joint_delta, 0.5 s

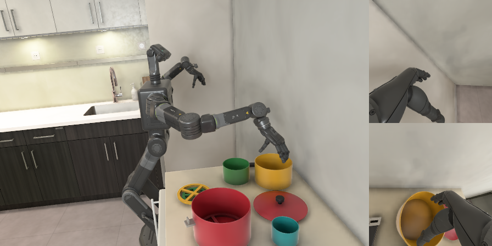R joints 80 58 -73 74 62 -78 50, 564 -460 132, -13 9 -99, 82 -55 -16, 96, tips 15 -11 123, 21 104 125, 4 106 125, -12 106 121, -28 104 103. L joints 117 113 -79 124 -107 100 -137, 245 549 271, 0 0 -100, -76 -65 0, 96, tips 15 12 123, 21 -106 124, 4 -106 125, -13 -107 122, -28 -104 102. Torso joints 368. Base. Camera 250 -1626 721, -6 94 -33, 100 4 -9

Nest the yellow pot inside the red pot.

R456497468493490569528500t500500500i500501499m500500499r500500500l500501500 L501499502499501502500500 T499 B500500500
